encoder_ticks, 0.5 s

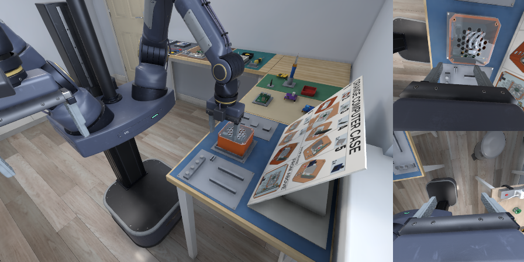R joints 5 1 2 107 -21 72 4, 362 -300 273, 0 0 -100, 0 -100 0, 110. L joints -38 49 -36 98 10 44 98, 478 112 89, 0 0 -100, 100 7 0, 76. Torso joints 531. Base. Camera 716 -311 484, -50 60 -62, 78 62 -4
2106,2058,2071,3271,1807,2865,2089,110,1611,2610,1634,3164,2166,2544,3161,76,531,0,0,2048

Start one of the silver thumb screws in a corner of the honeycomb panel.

2107,2058,2071,3271,1807,2864,2089,110,1515,2675,1664,3181,2206,2500,3259,26,532,0,0,2048
